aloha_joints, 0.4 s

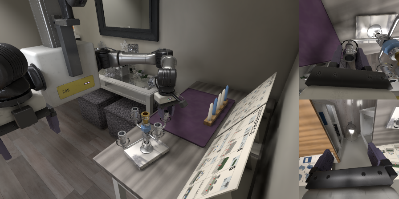R joints 110 57 -87 98 -76 108 -136, 500 -340 332, 0 0 -100, 0 100 0, 94. L joints 92 32 -89 92 -88 92 34, 564 139 171, 0 0 -100, -44 -90 0, 37. Torso joints 361. Base. Camera 905 -400 593, -55 68 -48, 79 62 -2
[1.604, 0.555, -1.549, 1.600, -1.539, 1.610, 0.586, 0.39, 1.918, 0.992, -1.518, 1.711, -1.325, 1.880, -2.378, 1.00, 0.361, 0.000, 0.000, 0.000]

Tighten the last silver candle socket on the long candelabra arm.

[1.639, 0.557, -1.584, 1.601, -1.511, 1.590, 1.481, 0.39, 1.926, 0.987, -1.515, 1.702, -1.319, 1.891, -2.379, 1.00, 0.355, 0.000, 0.000, 0.000]
